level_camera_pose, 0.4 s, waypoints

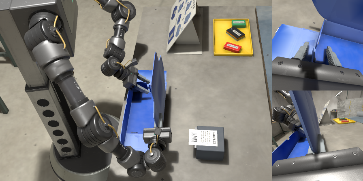R -24 1144 859, 11 0 99, 99 -12 -11, 2. L -77 1211 1096, 75 65 -8, -9 -1 -100, 55. Base. Camera 1259, -8 75 66, 99 11 0
R494786465511500599599488489002 L481803524575565492491499400055 B500500500

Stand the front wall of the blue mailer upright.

R494787465509500600599489491000 L483803523576564493491500400000
